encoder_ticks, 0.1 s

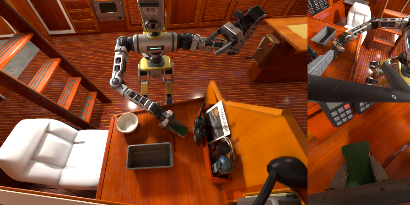R joints 69 10 -83 65 -101 31 -8, 591 114 821, 40 71 -58, 85 -52 -5, 48. L joints 83 70 -25 97 -44 101 -29, 339 277 1214, 18 -81 -56, -98 -17 -8, 110. Torso joints 326. Camera 961 -15 1617, -59 -2 -81, 3 100 -4
2833,2166,1108,2793,903,2396,1952,48,2994,2845,1762,3147,1542,3196,1719,110,326

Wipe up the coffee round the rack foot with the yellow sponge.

2842,2160,1083,2809,690,2398,2241,46,2995,2844,1761,3146,1541,3197,1719,110,326
